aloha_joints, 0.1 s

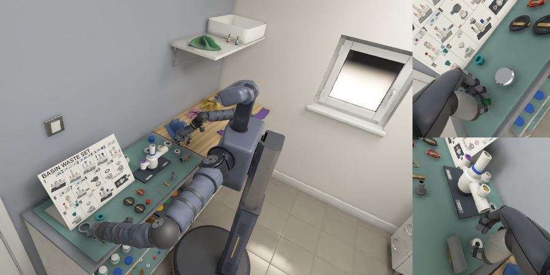R joints 13 70 -29 132 55 -56 17, 410 -240 134, 0 0 -100, 82 57 0, 32, tips 15 24 124, 24 70 125, 6 70 126, -10 40 66, -22 39 60. L joints 63 85 -99 92 121 -23 -51, 444 473 41, 0 0 -100, -87 50 0, 4, tips 16 -36 125, 24 -55 125, 6 -56 126, -10 -42 60, -21 -40 54. Torso joints 721. Base. Camera -96 983 1131, 23 -79 -57, -92 -37 14
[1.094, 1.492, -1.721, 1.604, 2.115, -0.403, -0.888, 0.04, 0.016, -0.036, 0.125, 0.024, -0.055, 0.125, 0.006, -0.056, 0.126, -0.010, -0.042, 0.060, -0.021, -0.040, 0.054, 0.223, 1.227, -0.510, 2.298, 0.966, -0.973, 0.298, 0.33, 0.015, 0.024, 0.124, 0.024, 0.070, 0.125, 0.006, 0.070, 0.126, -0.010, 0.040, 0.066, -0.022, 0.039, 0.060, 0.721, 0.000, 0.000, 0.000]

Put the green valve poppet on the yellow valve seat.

[1.101, 1.504, -1.716, 1.613, 2.104, -0.414, -0.877, 0.00, 0.016, -0.043, 0.123, 0.024, -0.053, 0.125, 0.006, -0.051, 0.124, -0.011, -0.042, 0.059, -0.021, -0.040, 0.054, 0.223, 1.228, -0.510, 2.299, 0.966, -0.973, 0.299, 0.34, 0.015, 0.023, 0.124, 0.023, 0.070, 0.125, 0.006, 0.070, 0.126, -0.010, 0.040, 0.066, -0.021, 0.039, 0.060, 0.721, 0.000, 0.000, 0.000]
